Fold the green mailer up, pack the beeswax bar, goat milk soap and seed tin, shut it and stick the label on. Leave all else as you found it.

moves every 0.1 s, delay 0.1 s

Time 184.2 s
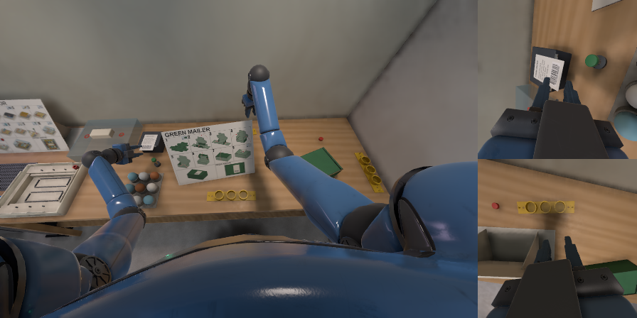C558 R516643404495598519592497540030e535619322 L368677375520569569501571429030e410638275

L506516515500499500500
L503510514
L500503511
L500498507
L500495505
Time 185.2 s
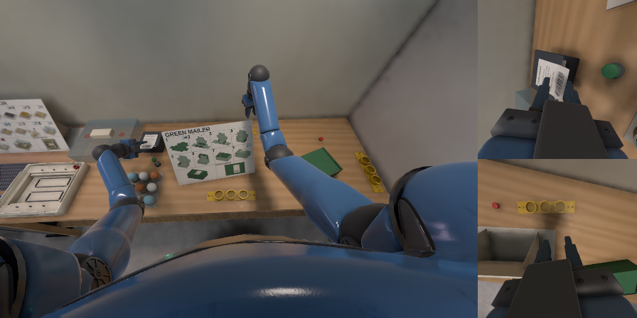C558 R516643404495598519592497540030e535619322 L370679384520570569502570429031e408634281

hold
hold
L500503505
L500503503500500500500
hold
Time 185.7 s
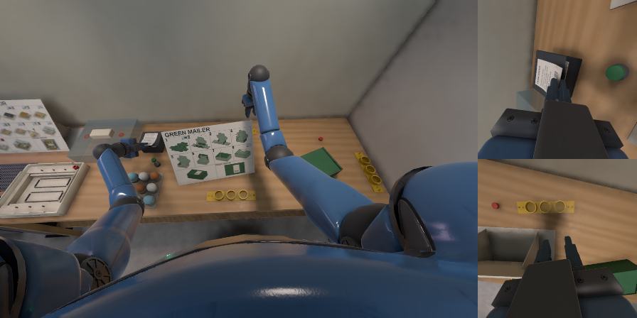C558 R516643404495598519592497540030e535619321 L370679385519569570502571429000e409634281

hold
hold
L500499499
L500492499
L500483500
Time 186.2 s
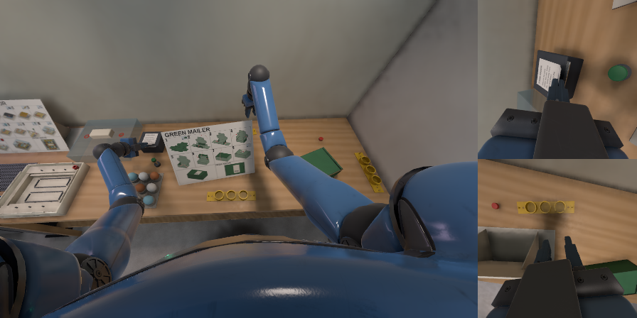C558 R516643404495598519592497540030e535619321 L370678385519569570502571429000e409634281

L500476502
L500471503
L500470501
L500471500
L500471499
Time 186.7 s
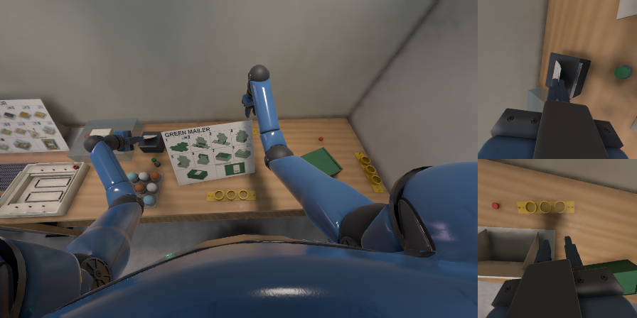C558 R516643404495598519592497540030e535619322 L370664386519569570502571429000e408633282

L500478499
L500490499
hold
hold
hold
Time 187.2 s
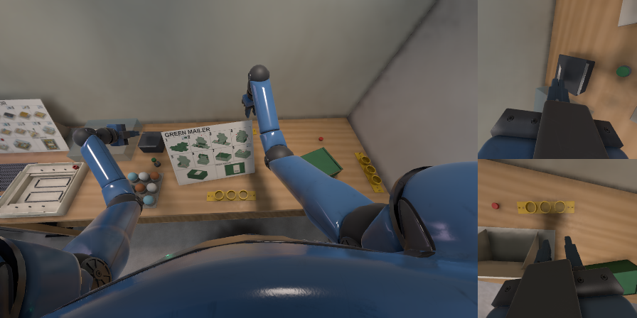C558 R516643404495598519592497540030e535619321 L370656385519569570502571429000e407632283

L509481498504498501500
L517460495508496502500
L521452494509495502500
L522452494509495502500
L522453494509496502500
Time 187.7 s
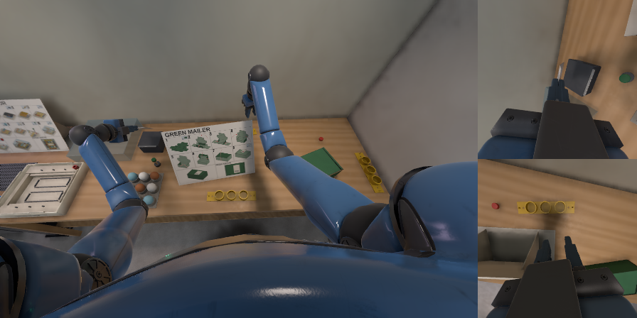C558 R516643404495598519592497540030e535619321 L377639383513562578504578437000e413637279

R500501500 L523455494509496501500
L527460493508495501500
L533463493509495502500
L539470492509496502500
L544477490509496502500
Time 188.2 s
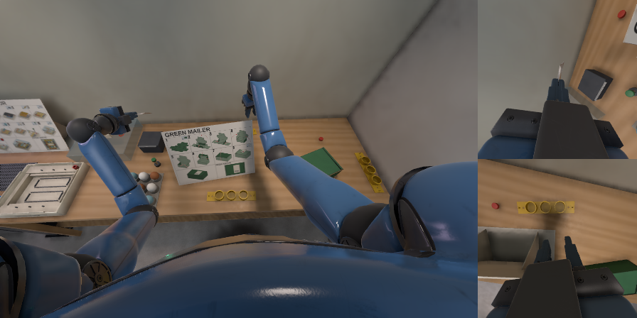C558 R516643404495598519592497540030e535619321 L393616379503548588506587452000e422642275

L547485490509495502500
L548491491509495502500
L548495491509496502500
L548497491509496502500
L549498490509495502500
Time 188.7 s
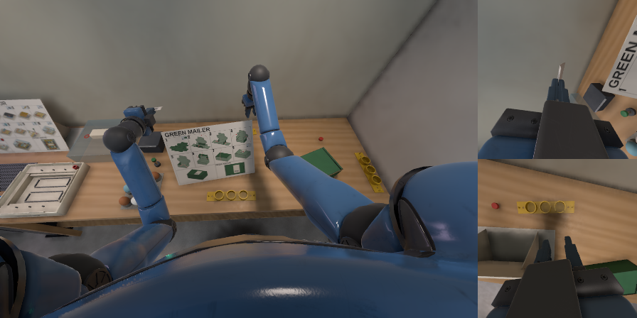C558 R516643404495598519592497540030e535619321 L418609374493533594506594467000e438649264

L549498490509495502500
L549498490509496502500
L549498490509496502500
L549498490509495502500
L545498491508496502500
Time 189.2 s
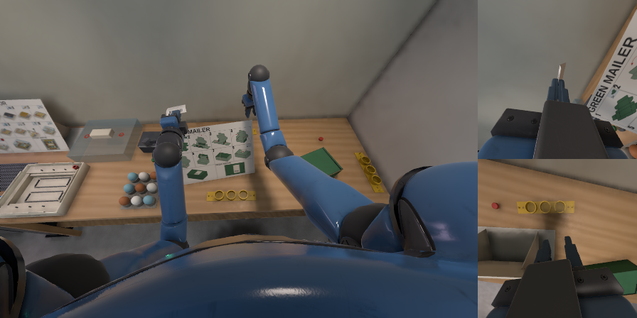C558 R516643404495598519592497540030e535619321 L445608368484516597505599484000e447653251

L528499494505498501500
hold
hold
hold
hold
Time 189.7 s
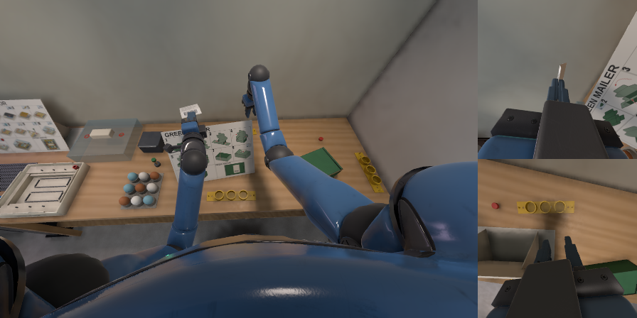C558 R516643404495598519592497540030e535619321 L455607366481510598504599491000e448653250

hold
L501501500
L501501500
hold
hold
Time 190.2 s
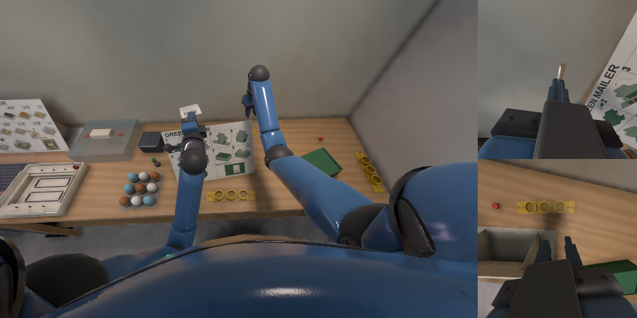C558 R516643404495598519592497540030e535619321 L455607366481510598504599490000e448653250

B500499500
B499496500
B497492500
B494486500
B491480499
B489475499
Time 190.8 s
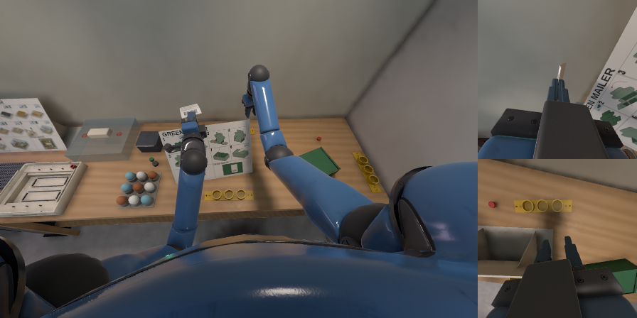C558 R516643404495598519592497540030e536619321 L456607366481510598504599490000e449653249

B488471499
B486466500
B484461500
B483458499
B482455499
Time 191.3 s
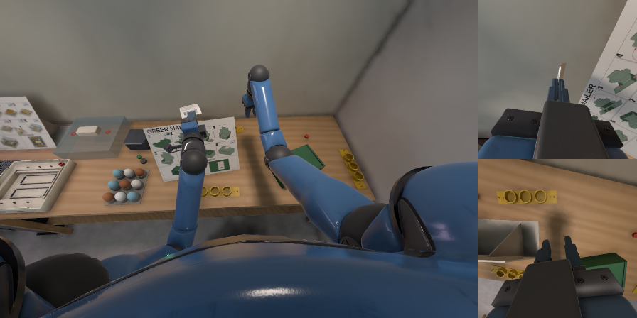C558 R516643404495598519592497540030e536619321 L455607366481510598504599490000e449653250

B480453499
B479451499
B479450499
B479448499
B479448499
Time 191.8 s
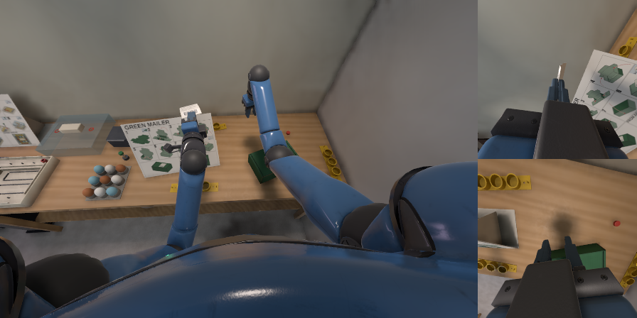C558 R516643404495598519592497540030e535619322 L455607366481510598504599490000e449653250

B479449499
B480451499
B480453499
B481455499
B483458499
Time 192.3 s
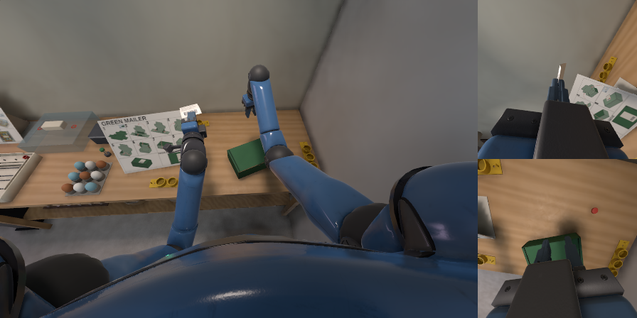C558 R516643404494598519592497540030e535619321 L455607366481510598504599490000e448653250

B485462499
B486466500
B487470500
B490475499
B492481499
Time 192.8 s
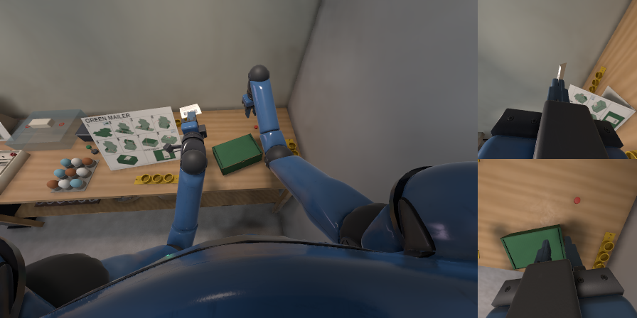C558 R516643404494598519592497540030e534619321 L455607366481510598504599490000e448653250

B494486500
B496491500
hold
hold
hold
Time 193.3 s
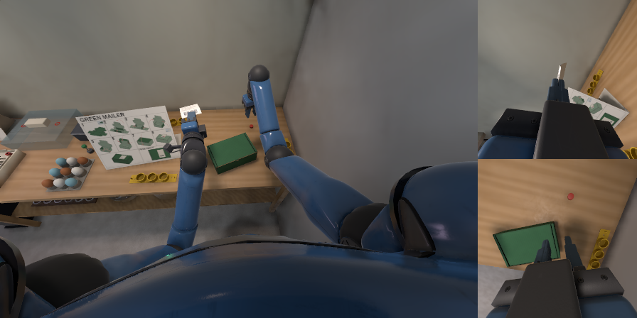C558 R516643404494598519592497540030e535619321 L455607366481510598504599490000e448653250

hold
hold
hold
R505518498496500499500 L514517501
R508535497492499498500 L525534503
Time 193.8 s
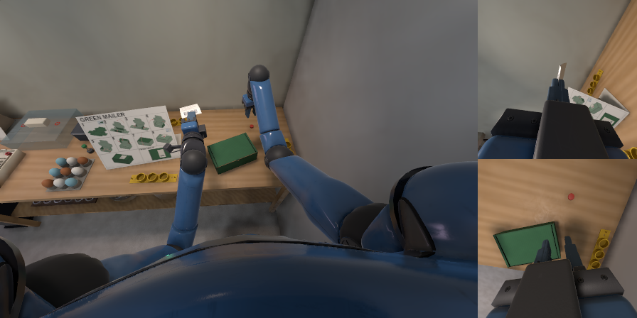C558 R516646404495598517592498540030e535619322 L457610367481510598504599490000e448653249

R510541497490499498500 L530541504
R509537498491500498500 L530541504
R506524499 L530540504
L530539503500500500500
R500501499500499500500 L530539503
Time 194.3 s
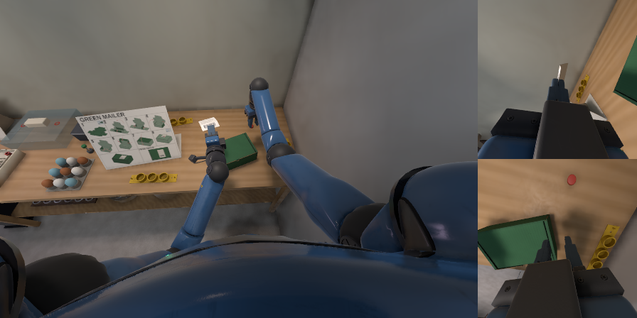C558 R520661402498600505591500540030e537618322 L474631368480510598504599491000e449653245

L530539503
R500500500500500500500 L530540503
R500501500 L529540504500499500500
L529540504
L530539504
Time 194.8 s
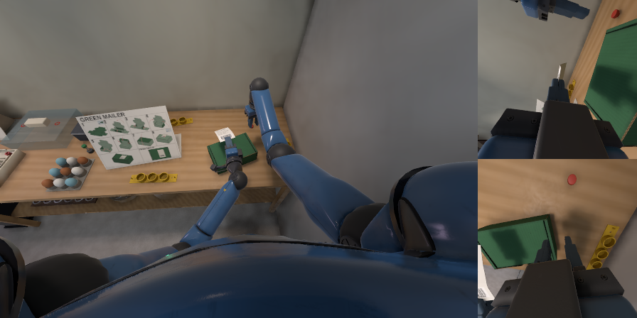C558 R520660402498600505591500541030e537618322 L490652370479509597504600491000e454652249

L530540503
L528537503
L517523502
hold
L500502500
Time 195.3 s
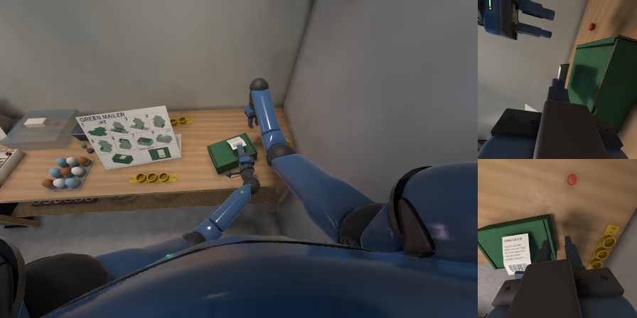C558 R520661402498600505591500541030e536618322 L501667372479509597504600491000e461650255

hold
R497501499 L499503499
R482502492 L498511500
R466504485 L497519500499500499500
R458505482 L498523500
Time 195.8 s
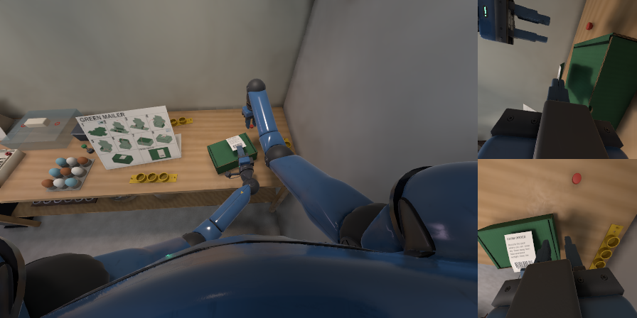C558 R512661399498600505591500541030e533620320 L500671372479510597504599490000e460650255

R457505481 L499524499
R458509481 L500519500
R463516484 L500512500
R476529490
R490539495
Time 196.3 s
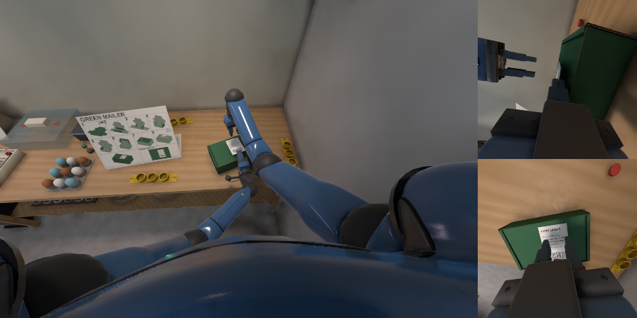C558 R493669391498600505591500541030e524622315 L500678372479511597505599490000e462650257

R497536498500500500500
R500526500
R500518501
R500514500
R500507500
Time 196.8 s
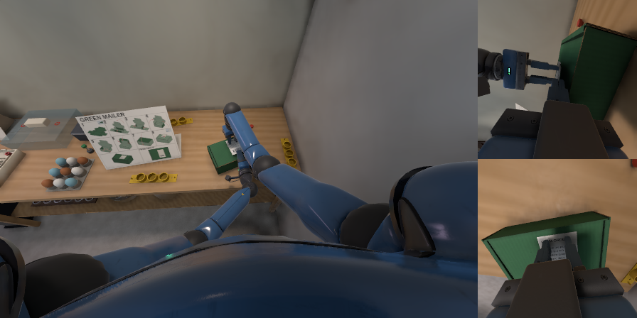C558 R492681391498600505591500541030e524623314 L500678372479511597505599490000e462650257

hold
hold
L500502500500500500510
R500505500 L500502499500500500509
L501501494
L503500487
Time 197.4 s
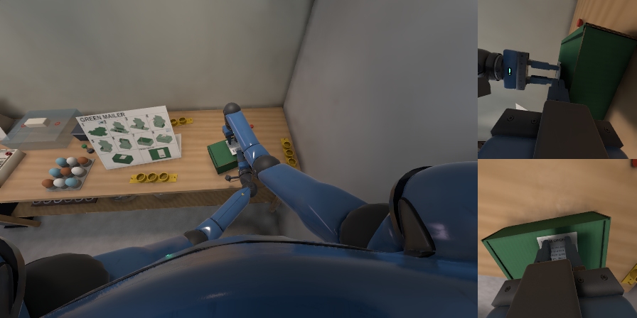C558 R492681391498600505591500541030e524623314 L500678372479511597505599490008e462650257

L506502474
L508505468
L509518480
R501505499 L509532495
R504506491 L507532501
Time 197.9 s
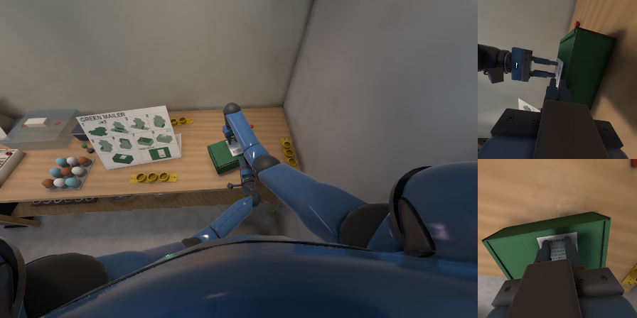C558 R492681391498600505591500541030e525624315 L504680362478508597504600493002e462651254

R509506484 L503521504
R513506478
R513506474
R512506473
R511506474
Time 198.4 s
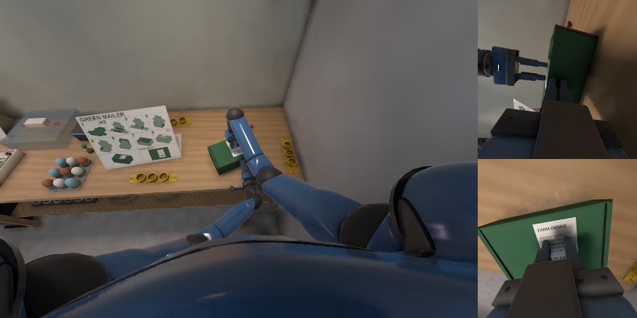C558 R496682381497600506591500541030e529635303 L505687361479510597504599490008e463650254

R512506475
R511506477498500499500
R508506484
hold
hold
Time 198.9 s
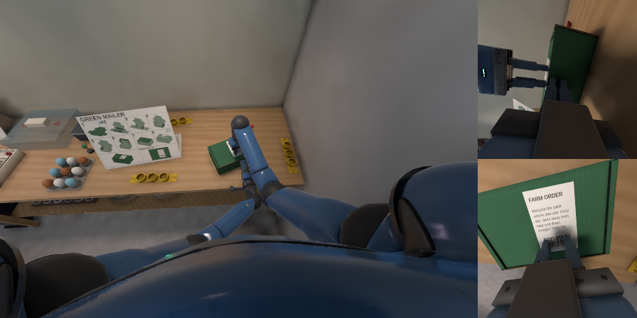C558 R500682372497600506591500541030e532640296 L505687361479511597505599490008e463650254

hold
R501496498 L492499493
R501484498500500500540 L484495483500500500540
R502466500507500503500 L479483474500500500540
R506455500514500505500 L477471470500500500540
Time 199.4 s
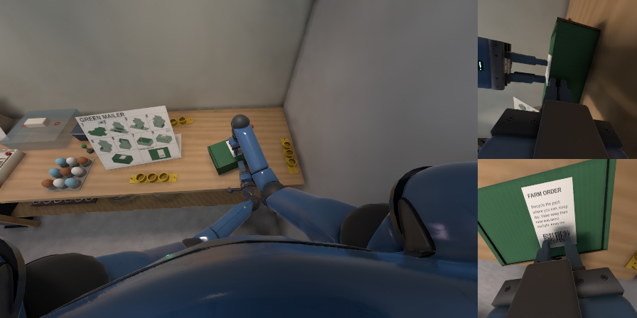C558 R501677371497600507591500541030e532641294 L500685356479511597505599489009e455653245

R520459503515500505500 L476465469501500500540
R536469507512500503500 L476464470501500500540
R547481510509500501500 L476465471500500500540
R551488511507501499500 L478468474500500500533
R551490511505501498500 L486481484
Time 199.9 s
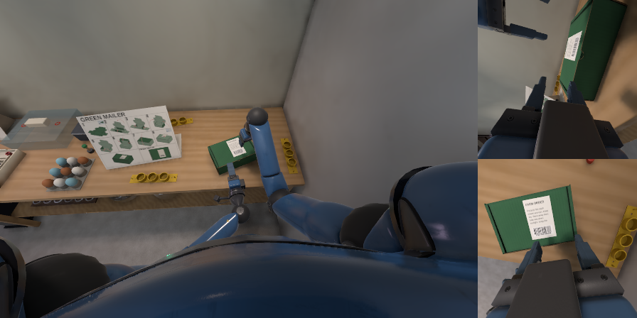C558 R517659374491595529591496540070e541645290 L487665340480512597505599489059e437653230

R547490510505501498500 L494494494501499501500
R529495506
R510500502501500499500 L501501501
R501501500
hold
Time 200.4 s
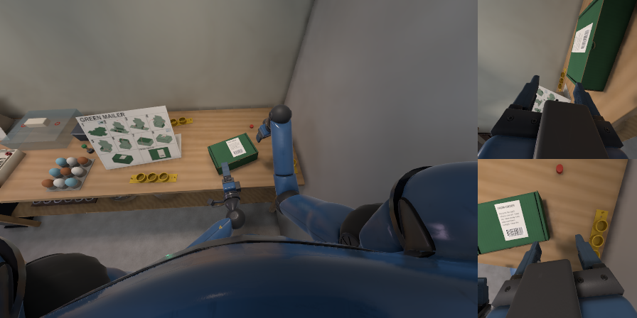C558 R533656377494594535592492539070e545645290 L485662337479511597504599490070e435653229

hold
hold
hold
L500501500
hold
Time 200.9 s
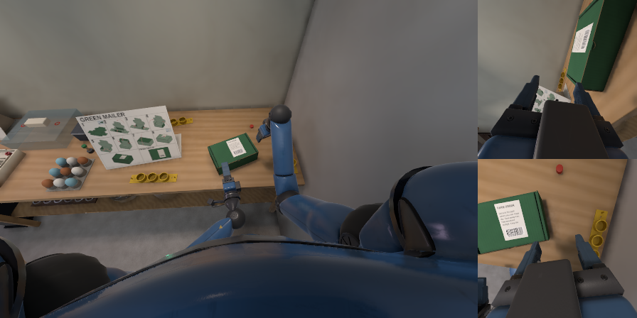C558 R533656377494594535592492539070e546645290 L485662337479511597504599490070e435653229

hold
hold
hold
hold
hold
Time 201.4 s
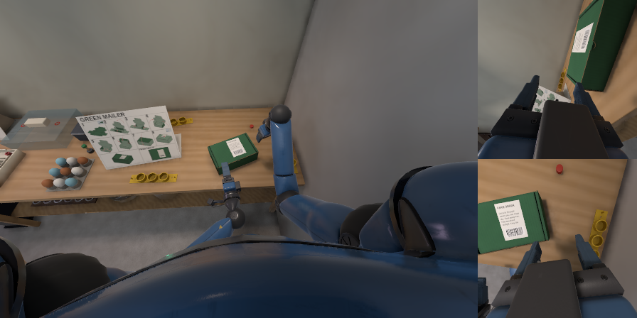C558 R533656377494594535592491539070e546645290 L485662337479511597504599490070e435653229

hold
hold
hold
hold
hold
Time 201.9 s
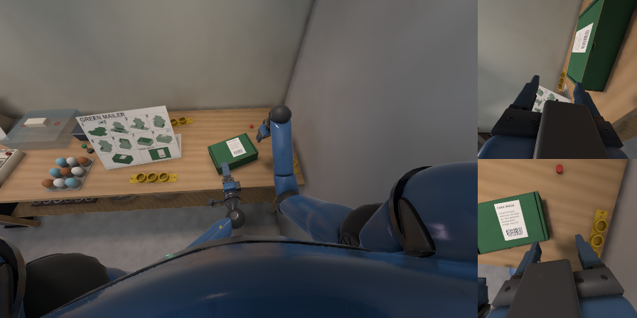C558 R533656377494594535592492539070e546645290 L485662337479511597504599490070e435653229

done
